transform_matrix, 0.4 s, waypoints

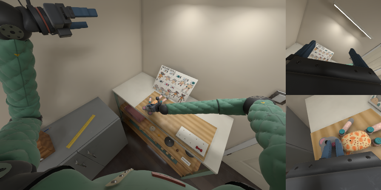R 727 -27 866, 61 51 -60, 64 -77 0, 14. L 578 248 1558, 76 -64 -7, -58 -73 37, 110. Base. Camera 141 8 1619, 69 5 -72, 7 -100 0
right matrix: 0.464 0.638 0.615 0.727 0.386 -0.770 0.508 -0.027 0.797 0.002 -0.604 0.866; gripper: 0.014
left matrix: 0.290 -0.576 0.765 0.578 0.245 -0.728 -0.641 0.248 0.925 0.373 -0.070 1.558; gripper: 0.110
base: 0.000 0.000 0.000

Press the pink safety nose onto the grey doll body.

right matrix: 0.473 0.638 0.607 0.728 0.392 -0.770 0.504 -0.027 0.789 -0.001 -0.614 0.872; gripper: 0.000
left matrix: 0.290 -0.576 0.764 0.580 0.244 -0.728 -0.641 0.248 0.925 0.372 -0.071 1.557
